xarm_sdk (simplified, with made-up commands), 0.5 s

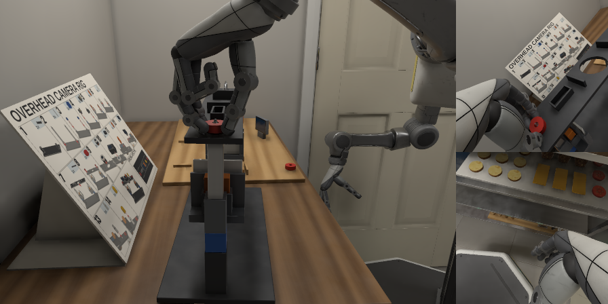R 300 -20 556, -62 1 -78, 73 36 -58, 104, tips 9 -10 133, 25 112 135, 7 113 135, -11 113 131. L 257 862 1064, 1 0 -100, -97 -24 -1, 17, tips 16 -34 134, 26 -71 136, 7 -63 134, -11 -46 60. Base. Camera 8 1220 1177, 51 -79 -33, -84 -54 0
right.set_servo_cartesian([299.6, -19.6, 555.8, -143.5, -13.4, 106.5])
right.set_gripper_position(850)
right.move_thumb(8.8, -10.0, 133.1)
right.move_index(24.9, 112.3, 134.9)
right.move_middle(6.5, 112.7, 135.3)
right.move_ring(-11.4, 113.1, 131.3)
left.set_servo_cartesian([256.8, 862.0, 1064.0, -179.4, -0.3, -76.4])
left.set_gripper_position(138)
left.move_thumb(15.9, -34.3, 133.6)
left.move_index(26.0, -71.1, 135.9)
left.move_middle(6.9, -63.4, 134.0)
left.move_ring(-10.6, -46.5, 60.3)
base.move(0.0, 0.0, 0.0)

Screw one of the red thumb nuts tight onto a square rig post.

right.set_servo_cartesian([299.5, -20.2, 555.8, -143.5, -13.5, 106.5])
right.move_thumb(8.8, -9.9, 133.1)
right.move_index(24.9, 112.2, 134.9)
right.move_ring(-11.4, 113.0, 131.4)
left.set_servo_cartesian([256.7, 859.8, 1065.6, -179.6, -0.2, -75.6])
left.set_gripper_position(155)
left.move_thumb(15.9, -33.1, 133.6)
left.move_index(25.5, -72.2, 135.8)
left.move_middle(6.8, -64.8, 134.2)
left.move_ring(-10.6, -46.6, 60.3)
base.move(0.0, -0.1, 0.0)
